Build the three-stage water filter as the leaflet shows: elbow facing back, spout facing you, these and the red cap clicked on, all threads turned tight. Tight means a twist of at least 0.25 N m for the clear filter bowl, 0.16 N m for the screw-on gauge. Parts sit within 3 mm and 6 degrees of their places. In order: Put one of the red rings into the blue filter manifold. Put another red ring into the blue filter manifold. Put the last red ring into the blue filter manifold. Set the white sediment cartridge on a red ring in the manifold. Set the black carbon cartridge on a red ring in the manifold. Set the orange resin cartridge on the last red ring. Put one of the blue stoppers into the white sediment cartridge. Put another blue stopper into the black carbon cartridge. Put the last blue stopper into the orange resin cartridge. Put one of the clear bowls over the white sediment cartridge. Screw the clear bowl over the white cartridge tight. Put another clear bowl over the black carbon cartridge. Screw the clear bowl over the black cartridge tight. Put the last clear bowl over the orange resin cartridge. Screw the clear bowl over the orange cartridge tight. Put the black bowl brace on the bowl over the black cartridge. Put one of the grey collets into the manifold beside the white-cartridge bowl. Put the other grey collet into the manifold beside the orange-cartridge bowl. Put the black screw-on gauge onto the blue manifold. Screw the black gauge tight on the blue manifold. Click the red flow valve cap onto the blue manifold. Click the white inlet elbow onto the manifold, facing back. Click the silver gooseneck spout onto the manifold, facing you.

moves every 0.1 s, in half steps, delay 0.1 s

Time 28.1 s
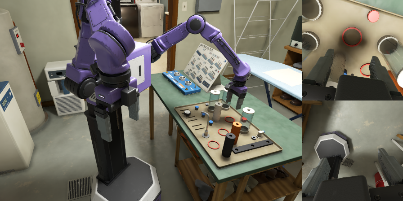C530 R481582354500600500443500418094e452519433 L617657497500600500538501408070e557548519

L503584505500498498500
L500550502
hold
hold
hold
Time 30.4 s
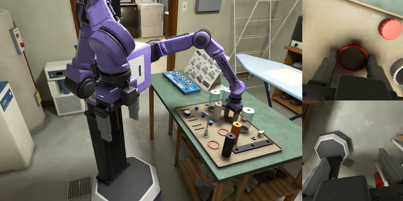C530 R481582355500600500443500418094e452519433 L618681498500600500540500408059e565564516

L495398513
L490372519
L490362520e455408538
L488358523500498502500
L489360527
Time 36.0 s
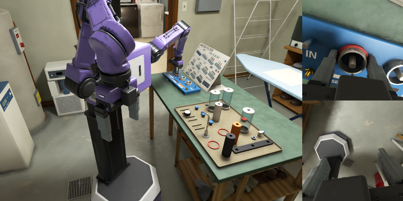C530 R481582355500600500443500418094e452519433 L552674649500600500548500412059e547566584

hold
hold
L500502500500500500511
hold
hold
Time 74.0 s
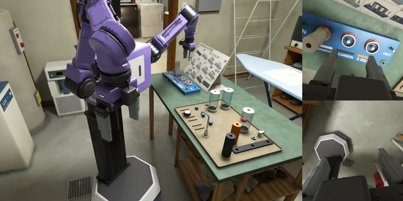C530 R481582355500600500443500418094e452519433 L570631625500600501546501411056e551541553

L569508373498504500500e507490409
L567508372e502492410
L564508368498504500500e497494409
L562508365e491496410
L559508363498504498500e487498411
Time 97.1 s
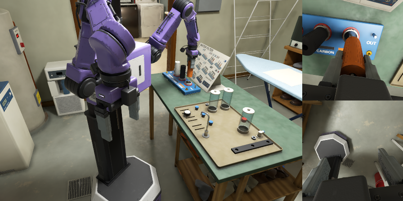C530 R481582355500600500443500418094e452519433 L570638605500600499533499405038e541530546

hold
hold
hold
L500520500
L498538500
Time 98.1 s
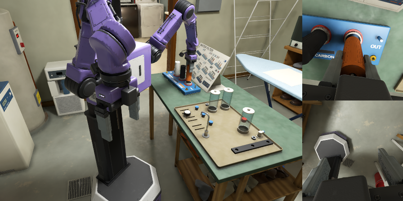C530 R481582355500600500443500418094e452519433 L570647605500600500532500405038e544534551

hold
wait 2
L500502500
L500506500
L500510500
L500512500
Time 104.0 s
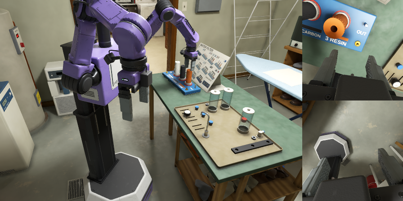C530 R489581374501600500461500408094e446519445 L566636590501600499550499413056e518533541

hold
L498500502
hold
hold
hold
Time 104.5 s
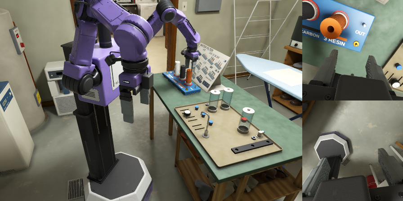C530 R490582374500600500461500408094e446519444 L567637590500600500550500413056e519533541

hold
hold
hold
L501516467500500500480
L506536431
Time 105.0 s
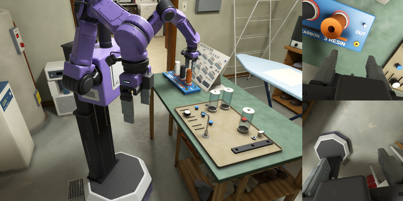C530 R490582374500600500461500408094e446519444 L567637589500600500550500413055e519533541

L509552398
L511558385500502500500
L509562379e501524438
L507562378e501530438
L509564378e501532438
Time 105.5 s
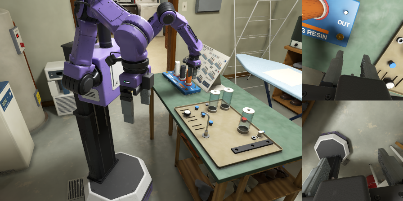C530 R490582373500600500461500408094e446519444 L569648568500600500549500413036e519538529

L509562378e502534442
L509564378500502500500e505532454
L509562378e505528466
L508560382e510526480
L510556390498502498500e511526485
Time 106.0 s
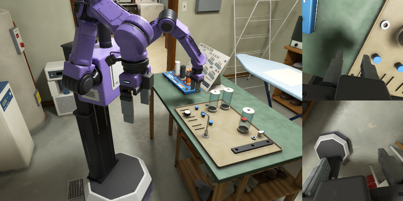C530 R490582373500600500461500408094e446519444 L571660545500600501549501413036e520543520

L507546409e512522491
L506534431e510520490
L504520458e505512493
hold
hold
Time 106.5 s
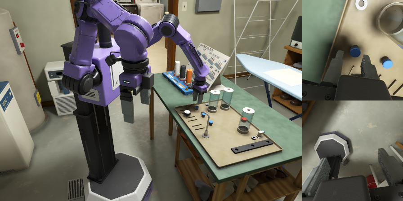C530 R490582373500600500461500408094e446519444 L573669527500600500548500412036e521548517

hold
hold
L500522500
L502542500
L500550500
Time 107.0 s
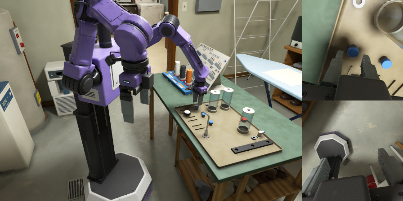C530 R490582373500600500461500408094e446519444 L573672526500600500548500412036e523550517

L502542500
L500524500
hold
hold
L500500500
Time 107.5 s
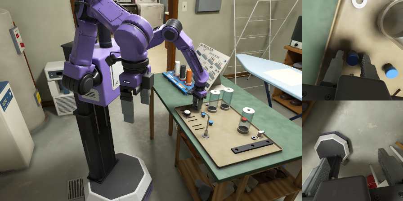C530 R490582373500600500461500408094e446519444 L573677526500600500548500412036e526554518

hold
hold
L500500500500500500464
hold
hold
hold
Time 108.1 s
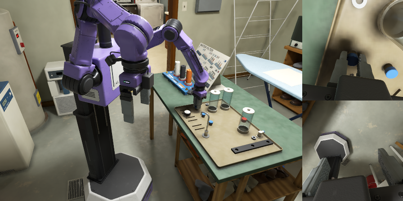C530 R490582373500600500461500408094e446519444 L573678526500600500548500412022e526554518

L500480502
L499442504
L496412521
L490402549
L485410583
L481426606e478444550
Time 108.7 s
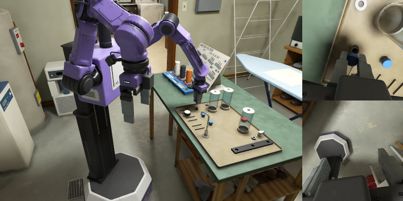C530 R490582373500600500461500408094e446519444 L572664531501600500548499412022e519543521

L479438623e483452557
L478444627e486458558
L478444627
L476444628
L478444627
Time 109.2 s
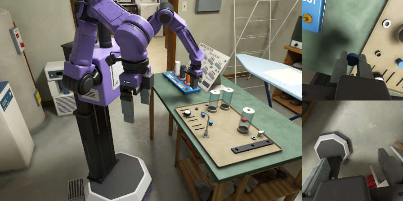C530 R490582373500600500461500408094e446519444 L568651556501600499548499412022e516533534

L476446630
L478446629
L478446629
L478448629e490486557
L476454632e494492559
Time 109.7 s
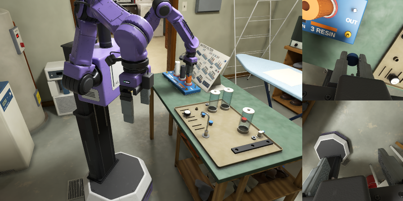C530 R490582373500600500461500408094e446519444 L564640580501600499548499412022e513528545

L477466636e501500565
L476480638
L476492640
L476500640
L476502640
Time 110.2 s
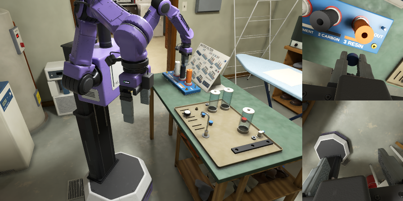C530 R490582373500600500461500408094e446519444 L559634611500600499548499412022e513529564

L476502640
L478504637
L478510631
L481516614
L484518591
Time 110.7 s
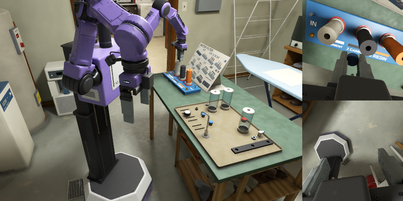C530 R490582373500600500461500408094e446519444 L554634637500600499548499412022e514535579

L490516561
hold
L499504513
hold
hold
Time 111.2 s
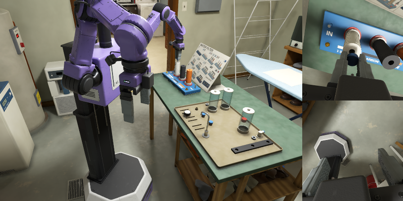C530 R490582374500600500461500408094e446519444 L552637649500600500548500412022e514540588

hold
hold
L500504500
L500508500
L502512500
L502514500
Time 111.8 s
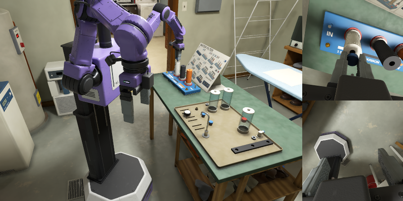C530 R490582373500600500461500408094e446519444 L552638649500600500548500412022e514540588

L500516500
L500514500
L500514500
L500514500
L500512500
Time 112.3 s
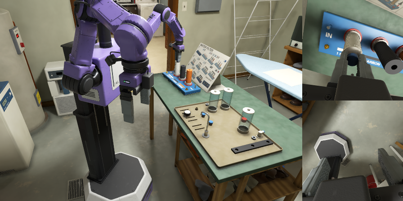C530 R490582373500600500461500408094e446519444 L552641649500600500548500412022e515542589

L500512500
hold
hold
hold
L500500500500500500514
hold
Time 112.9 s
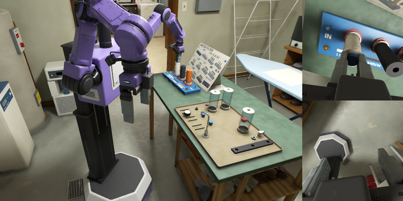C530 R490582373500600500461500408094e446519444 L552643649500600500548500412022e515543589

hold
hold
L500496498
L501470494
L503442483
L508438451e491458449
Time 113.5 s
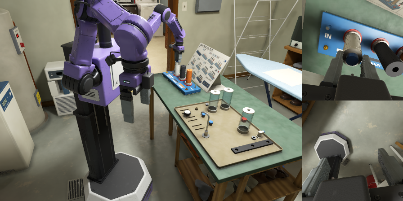C530 R491582374500600500461500408094e446519444 L552641649500600500548500412036e514541588

L515456415500502500500e497454429
L521482383
L525500366500502500500
L527508357
L527512355498502500500
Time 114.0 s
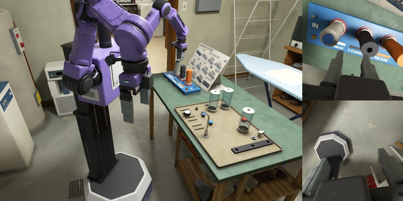C530 R490582373500600500461500408094e446519444 L556634632501600501547500412036e514533575

L527512353498504500500
L525512354
L527512353
L527514353498502500500e498494413
L527520355498504500500
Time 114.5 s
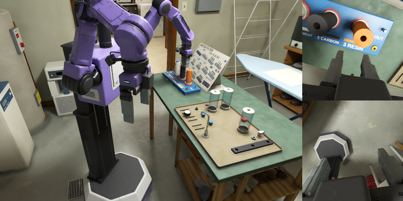C530 R490582373500600500461500408094e446519444 L561637602501600501546500411036e514528557

L525528358
L525536358
L526544360498502500500
L526546360
L528546361500502500500
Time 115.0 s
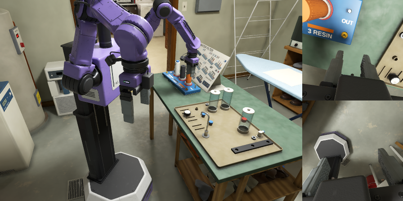C530 R490582373500600500461500408094e446519444 L567644570500600500544500410036e515531538

L528546359500504500500
L528546359
L526546360e508542431
L526546360498502498500
L526546360e511544447
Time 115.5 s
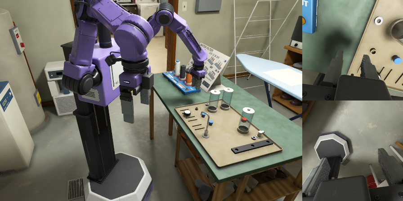C530 R490582373500600500461500408094e446519444 L573653541500600501543501409036e517539523

L526546360498504500500e517542462
L525550366e522546471
L525554376e528548478
L520554402498502498500e527548482
L516548429
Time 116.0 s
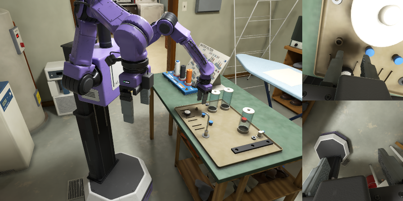C530 R490582373500600500461500408094e446519444 L577663515499600501541501409036e520547517

L508534461
hold
L501506496
hold
hold
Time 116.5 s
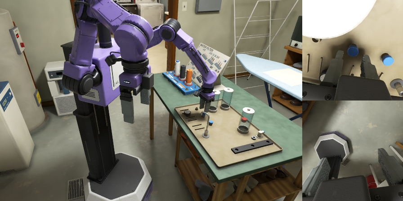C530 R490582373500600500461500408094e446519444 L579669506500600500540500408036e523553514

L502522500
L502542500
L500550502
L500542502
hold
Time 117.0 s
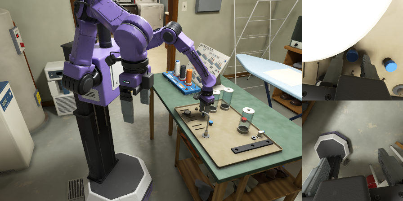C530 R491582373500600500461500408094e446519444 L579676506500600500540500408036e526557514

L500510500
hold
hold
hold
L500500500500500500464
hold
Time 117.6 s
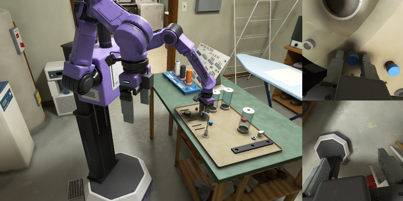C530 R490582373500600500461500408094e446519444 L579678506500600500540500408036e526558514

hold
hold
L500494500
L500462502
L500426508
L494404532
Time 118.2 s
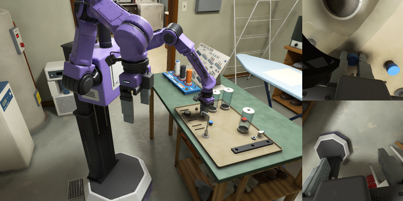C530 R491582373500600500461500408094e446519444 L579676506500600500540500408022e525557514

L488404562
L485420593
L481438614
L480452627
L478458631
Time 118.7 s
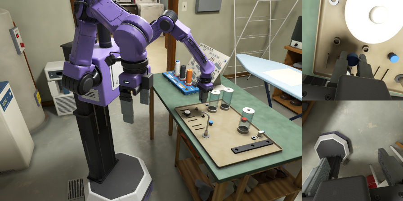C530 R490582373500600500461500408094e446519444 L577657522501600500540499408022e519540525

L478458631
L478458629e484462563
L478458629
L480458631
L480458631
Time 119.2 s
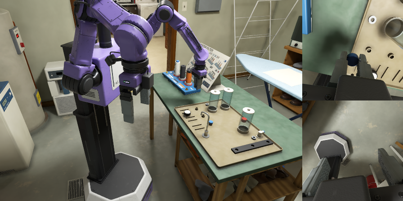C530 R490582373500600500461500408094e446519444 L573648549501600499540499408022e516531540

L480458631
L478458631
L478458631
L478460631
L480462631
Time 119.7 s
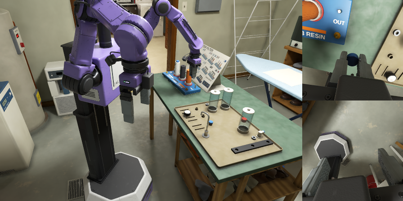C530 R490582373500600500461500408094e446519444 L569640576501600499540499408022e511527554

L479470633
L479478635
L480486637
L480494637e508520558
L481502633e518526549
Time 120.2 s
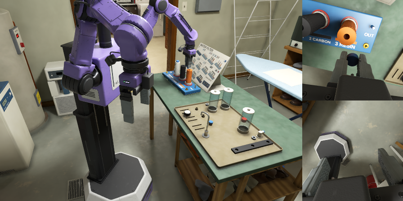C530 R490582373500600500461500408094e446519444 L565634601500600499540499408022e509527566

L481510623
L486516599
L489520574
L493514542
L496508519
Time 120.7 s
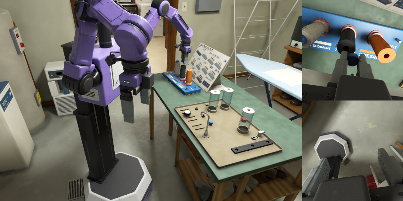C530 R490582374500600500461500408094e446519444 L561637626500600499540499408022e513533578

hold
hold
hold
hold
L500502500
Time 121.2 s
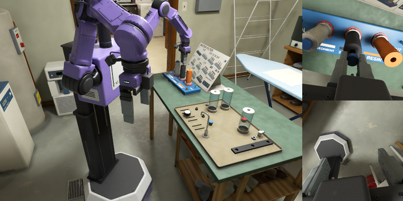C530 R490582373500600500461500408094e446519444 L561637627500600500540500408022e513534579

L502506500
L502510500
L502512500
L500514500
L500516500
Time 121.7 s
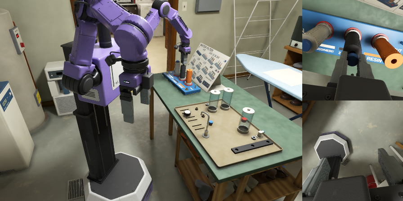C530 R490582373500600500461500408094e446519444 L561639627500600500540500408022e513534579

L500516500
L500514500
L500514500
L500512498
L500510498
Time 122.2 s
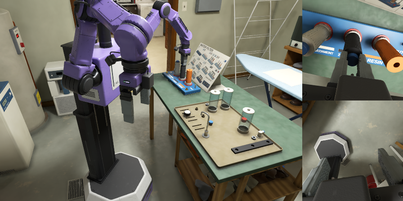C530 R490582373500600500461500408094e446519444 L561642627500600500540500408022e515536580

hold
hold
hold
L500500500500500500514
hold
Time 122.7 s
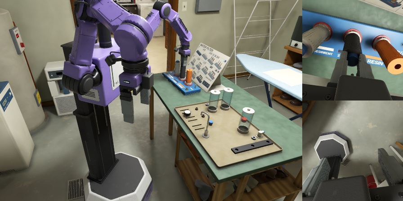C530 R490582373500600500461500408094e446519444 L561643627500600500540500408022e515536580

hold
hold
L500496500
L499470496
L501438487
L506434460500502500500
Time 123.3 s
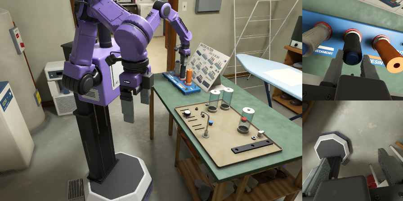C530 R491582374500600500461500408094e446519444 L561641627500600500540500408036e514536580

L511450426500504500500
L516482392500506500500
L522504373500506500500
L524518362500508500500
L524522360500508500500
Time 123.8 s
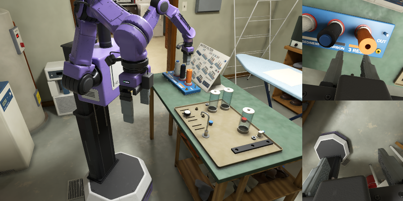C530 R490582373500600500461500408094e446519444 L564634609501600501537500407036e511529569

L524526360500508500500
L524528360498508500500
L524534360498508500500
L524536360498506500500
L522540363498506500500
